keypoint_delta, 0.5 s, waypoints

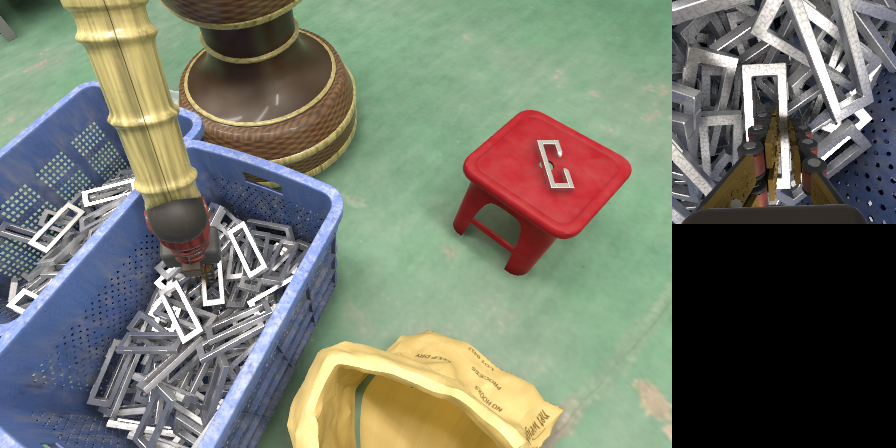R -319 705 322, -24 96 11, -95 -22 -20, 9. Camera 880, -5 85 52, 100 6 0

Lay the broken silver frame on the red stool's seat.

R498485506500500480518506478
